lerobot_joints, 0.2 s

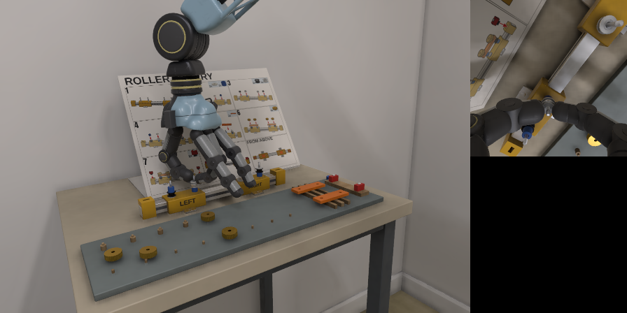R joints 41 67 29 66 -33 56 -169, 824 -373 51, -1 0 -100, -94 33 1, 7, tips 0 -17 158, 30 111 167, 0 14 160, -30 115 165. Torso joints 620. Camera 618 261 272, 18 -95 -26, -98 -17 -5
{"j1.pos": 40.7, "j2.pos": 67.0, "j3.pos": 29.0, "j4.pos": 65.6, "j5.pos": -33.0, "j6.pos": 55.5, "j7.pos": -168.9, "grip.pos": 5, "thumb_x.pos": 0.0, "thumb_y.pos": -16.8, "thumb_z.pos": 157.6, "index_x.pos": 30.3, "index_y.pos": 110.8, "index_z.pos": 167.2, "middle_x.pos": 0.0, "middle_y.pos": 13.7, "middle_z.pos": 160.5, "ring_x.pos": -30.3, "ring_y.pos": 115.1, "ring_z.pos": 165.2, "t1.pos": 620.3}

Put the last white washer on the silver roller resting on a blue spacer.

{"j1.pos": 40.7, "j2.pos": 67.0, "j3.pos": 29.0, "j4.pos": 65.5, "j5.pos": -33.0, "j6.pos": 55.5, "j7.pos": -168.9, "grip.pos": 2, "thumb_x.pos": 0.0, "thumb_y.pos": -15.8, "thumb_z.pos": 157.6, "index_x.pos": 30.3, "index_y.pos": 110.5, "index_z.pos": 167.4, "middle_x.pos": 0.0, "middle_y.pos": 11.7, "middle_z.pos": 159.5, "ring_x.pos": -30.3, "ring_y.pos": 116.4, "ring_z.pos": 164.5, "t1.pos": 620.3}
